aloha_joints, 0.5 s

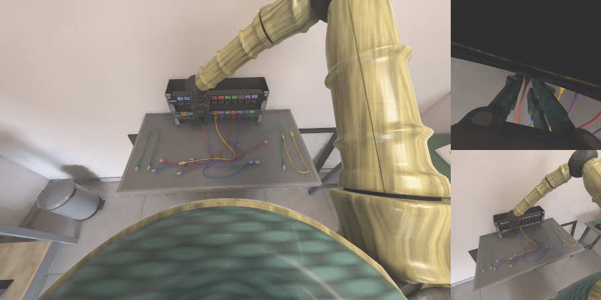R joints 120 5 43 99 -75 -44 79, 758 84 84, 23 1 -97, 0 -100 -1, 18. Torso joints 733. Base. Head -3 54. Camera 124 -4 672, 59 -3 -81, -5 -100 0
[2.093, 0.095, 0.749, 1.720, -1.302, -0.765, 1.383, 0.16, 0.733, 0.000, 0.000, 0.000, -0.048, 0.940]

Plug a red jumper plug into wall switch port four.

[2.058, 0.127, 0.797, 1.701, -1.209, -0.845, 1.290, 0.16, 0.734, 0.000, 0.000, 0.000, -0.048, 0.939]
